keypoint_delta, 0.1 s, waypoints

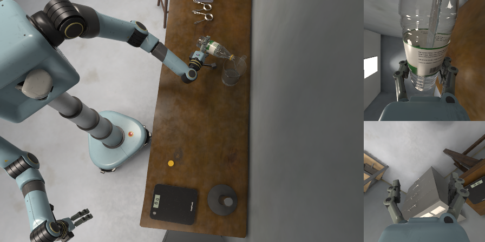R -455 1053 -151, 0 100 0, 77 0 64, 104. L 129 1066 741, 46 3 89, 11 99 -9, 55. Camera 1233, -1 96 27, 100 1 0

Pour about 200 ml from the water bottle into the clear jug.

R500500499 L499519496511501490493524506
